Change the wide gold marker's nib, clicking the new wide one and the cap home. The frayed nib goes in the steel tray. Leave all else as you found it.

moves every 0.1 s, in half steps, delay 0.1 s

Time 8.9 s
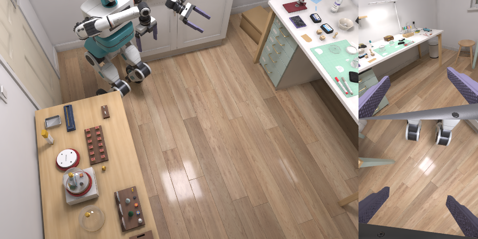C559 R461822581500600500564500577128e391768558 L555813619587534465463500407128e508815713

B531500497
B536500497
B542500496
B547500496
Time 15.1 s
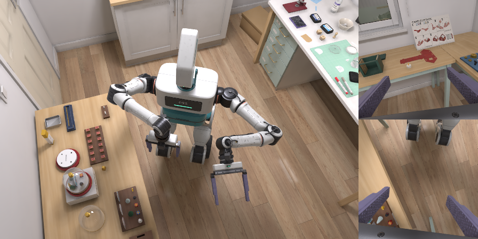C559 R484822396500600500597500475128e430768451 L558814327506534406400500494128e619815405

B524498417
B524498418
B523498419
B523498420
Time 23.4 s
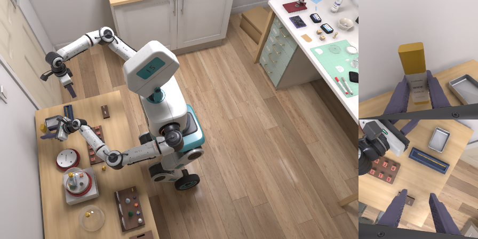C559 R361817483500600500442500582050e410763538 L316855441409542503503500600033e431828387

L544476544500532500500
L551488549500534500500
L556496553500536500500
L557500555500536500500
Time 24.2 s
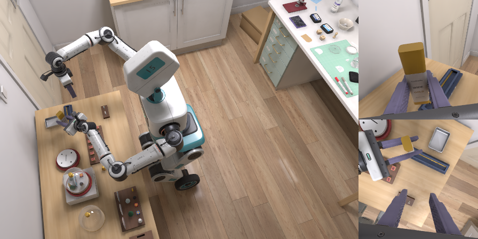C559 R361817483500600500442500582050e410763538 L340852464423542548553500585033e437824371

R503512491 L562502554500538500500
R506526481 L560504554500536500500
R510540470 L556516548500534500500
R513548462e484514492 L549526542500530500500e497452508
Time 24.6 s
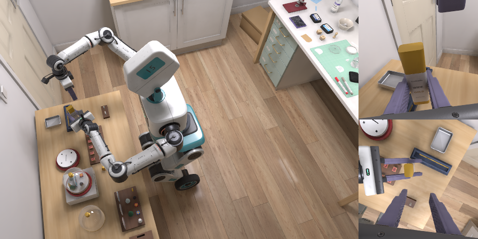C559 R362821480500600500442500582050e409763537 L352853474437542565572500570033e438819369

R511542468e480520496 L535530528500522500500e494448513
R508528477e486514497 L522530516500514500500e494458517
R504514489 L510520508e496476511
R501504496 Le498490506
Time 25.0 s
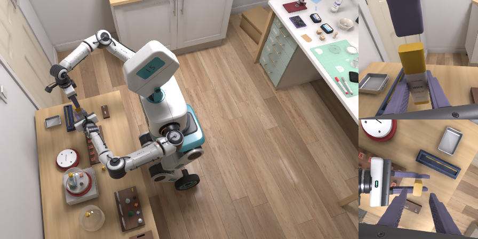C559 R364829473500600500442500582050e406767535 L359859480447541574581500558033e437809372

L500500500499500497500e499496502
hold
L500500500500500500500
hold
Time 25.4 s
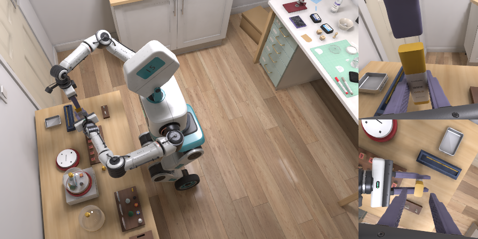C559 R364829473500600500442500582050e406767535 L359859480447542574581500558033e437809372

hold
R498518499500500500496 L502516501e500504500
R498542499 L502532501e497514503
R496566499 L500542500
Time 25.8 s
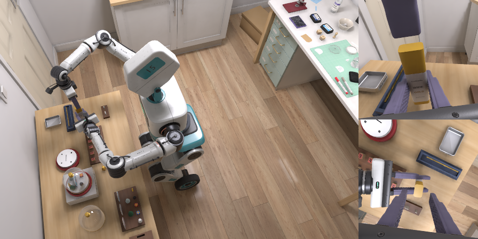C559 R364833473500600500442500582050e405768536 L359863480447542574581500558033e437811372

R496576499 L500544500
R498572499500500500494 L500534500
R500558500e481532513 L498520499
R500546500e483530513 L500510500
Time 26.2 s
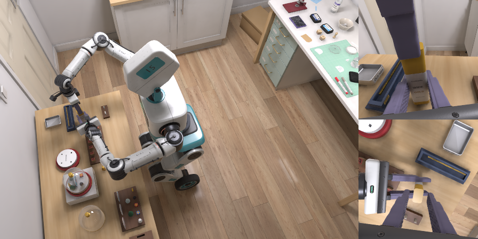C559 R364849473500600501442500582040e401774538 L359870480447542574581500558033e436818372

R500538500
R500522500
hold
R500500500
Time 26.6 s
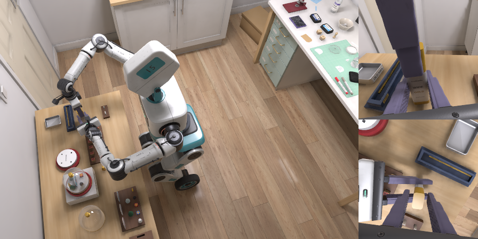C559 R364854473500600500442500582040e399776538 L359871480447542574581500558033e436819372

R500500500500500500460
hold
hold
hold
hold
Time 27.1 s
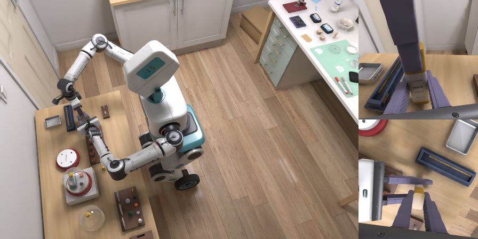C559 R364854473500600500442500582021e399776538 L359871480447542574581500558033e436819372

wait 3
R500494500 L500506500
R500486500 L500510500
R500478500 L501514498
R501470498498500499500 L501520498
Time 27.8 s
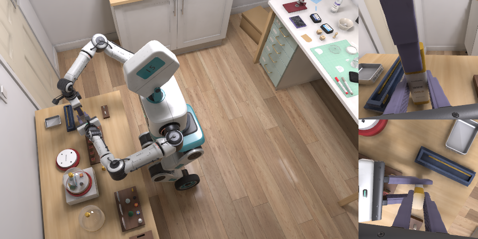C559 R364853473500600501443499582021e399776538 L359870480447541574581500558033e436819372

R501460498 L499524496
R500462500
R500474500 L501512498
R498476499 L501508498
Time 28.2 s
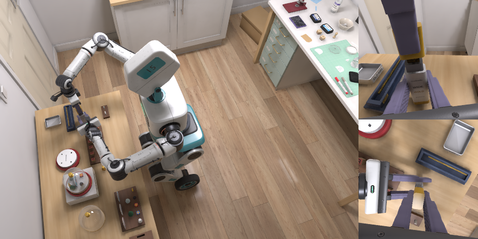C559 R364846473500600500443500582021e401774538 L359871480447541574581500558033e436819372

R500478500 L501504498
R500484500 L501500498
R500492500
R500498500
